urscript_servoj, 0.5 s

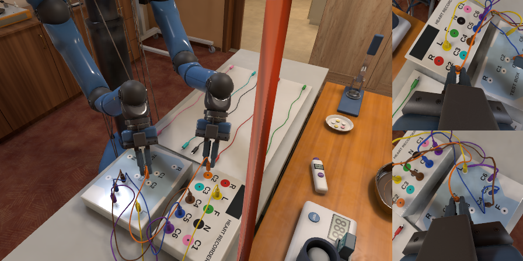R joints -12 38 90 -16 -95 23, 718 -148 90, 55 -17 -82, -30 -95 -1, 12. L joints -10 56 55 19 -81 -33, 794 21 100, 41 -40 -82, -70 -72 0, 12. Torso joints 532. Base. Camera 1226 -265 677, -65 37 -66, 50 86 -1
servoj([-0.2009, 0.6556, 1.5638, -0.2779, -1.6615, 0.4007]) # right
rq_move(224) # right
servoj([-0.1680, 0.9776, 0.9601, 0.3370, -1.4217, -0.5681]) # left
rq_move(224) # left
set_torso([0.532])
set_base([0.000, 0.000, 0.0000])

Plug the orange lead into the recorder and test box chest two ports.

servoj([-0.2021, 0.6281, 1.5420, -0.2774, -1.6150, 0.4150]) # right
rq_move(255) # right
servoj([-0.1682, 0.9606, 0.9272, 0.3398, -1.3751, -0.5837]) # left
rq_move(255) # left
set_base([0.000, 0.000, -0.0001])
